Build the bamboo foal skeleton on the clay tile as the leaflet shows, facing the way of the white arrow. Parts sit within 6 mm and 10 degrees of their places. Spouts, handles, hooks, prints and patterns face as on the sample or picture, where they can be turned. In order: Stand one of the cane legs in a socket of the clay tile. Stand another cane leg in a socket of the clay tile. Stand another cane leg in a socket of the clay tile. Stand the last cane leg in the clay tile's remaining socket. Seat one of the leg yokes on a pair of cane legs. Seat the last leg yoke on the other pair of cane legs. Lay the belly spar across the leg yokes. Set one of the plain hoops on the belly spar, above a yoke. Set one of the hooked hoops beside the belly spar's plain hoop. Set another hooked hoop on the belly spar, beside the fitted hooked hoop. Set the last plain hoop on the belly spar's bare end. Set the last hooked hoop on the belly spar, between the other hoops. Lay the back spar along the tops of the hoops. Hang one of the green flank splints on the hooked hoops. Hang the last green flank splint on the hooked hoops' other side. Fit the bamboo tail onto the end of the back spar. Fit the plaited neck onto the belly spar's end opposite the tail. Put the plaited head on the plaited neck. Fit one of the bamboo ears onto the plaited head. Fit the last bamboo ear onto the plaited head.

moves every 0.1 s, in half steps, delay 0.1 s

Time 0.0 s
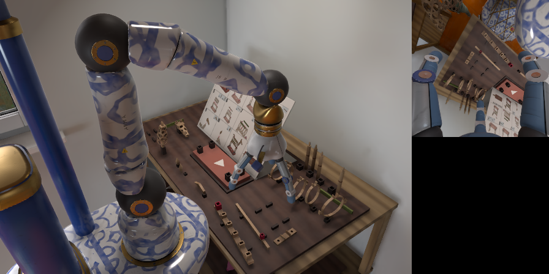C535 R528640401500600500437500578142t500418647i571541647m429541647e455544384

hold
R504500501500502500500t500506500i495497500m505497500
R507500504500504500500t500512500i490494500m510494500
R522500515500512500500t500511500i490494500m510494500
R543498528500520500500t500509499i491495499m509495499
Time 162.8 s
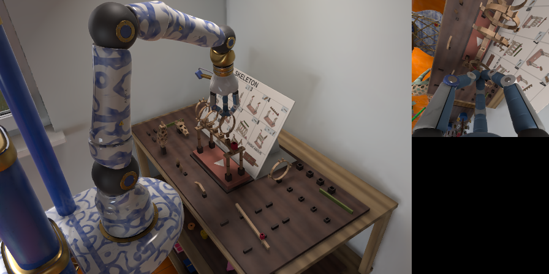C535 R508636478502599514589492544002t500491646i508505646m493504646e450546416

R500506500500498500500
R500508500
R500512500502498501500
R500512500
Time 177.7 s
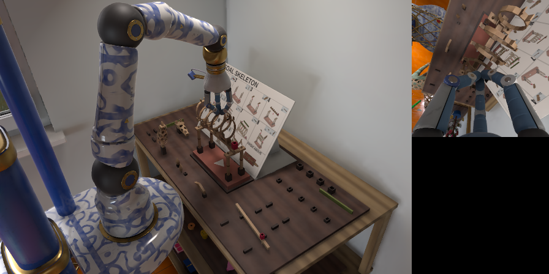C535 R502639487502600508584494554002t500493646i508504646m490505646e453548422

hold
Ri494496497m508497496
hold
Rt500506497i490495495m511496495
R501502498t500512494i484491490m517492490
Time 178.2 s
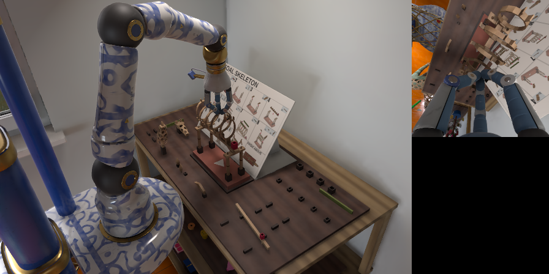C535 R502639487502600508584494553002t500493646i509504647m491505646e453548422

R500504500t500514491i480490486m520489486
R500506500
R498508499
R500508500t500512493
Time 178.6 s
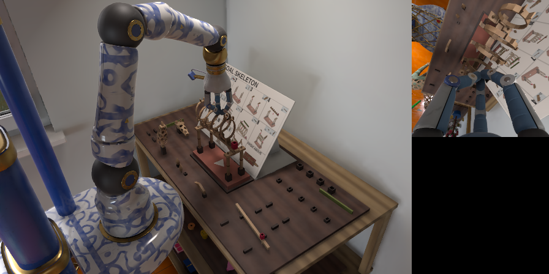C535 R502640487502600508584494553000t500495645i509502646m491505646e453548422

R500510500i479493487
R502512501
R500514500i479495488m519487486
R501516503
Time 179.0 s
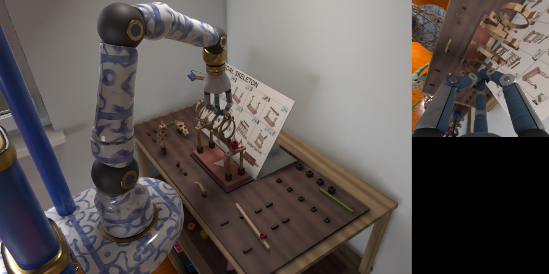C535 R502640487502600508584494553000t500496644i509501645m492506646e453548422

R501516503
R501518503i478496488m519486486
R501518503
R501516503i481492487m518491488
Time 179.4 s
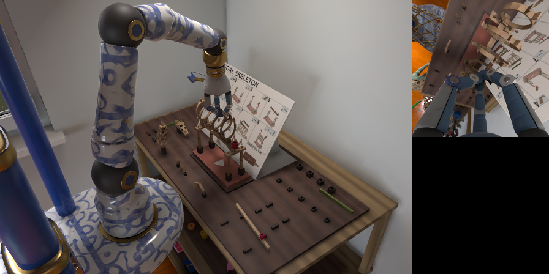C535 R502642487502600508584494553000t500499642i507502645m492502645e453548423

R502516501
Rt500492504i500503501m499503501
Rt500497504i496500501m503500501
Rt500496505i499502501m500502501
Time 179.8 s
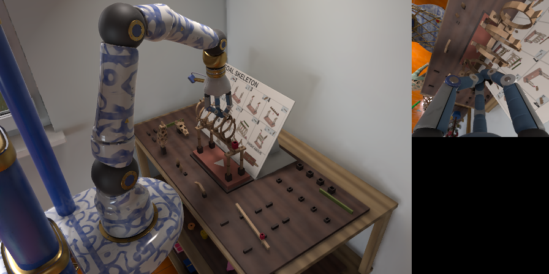C535 R502642487502600508584494553000t500499642i510504647m490504646e453548423

Ri498501499
Rt500495502i492496495m507497496
Rt500500499i484491490m515492491
Rt500504497i479489487m519489488
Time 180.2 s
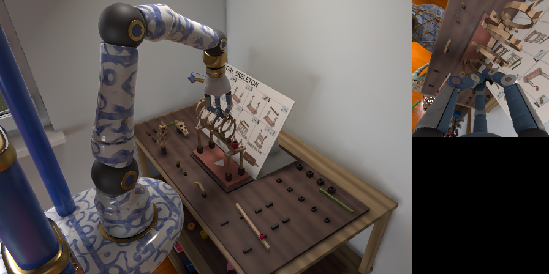C535 R502642487502600508584494553000t500500642i510505647m490505647e453548423

R497508501t500500501i485493492m513493493
R497502501t500497502i490496495m508496496
R496502501t500497502
R496504499i490496495
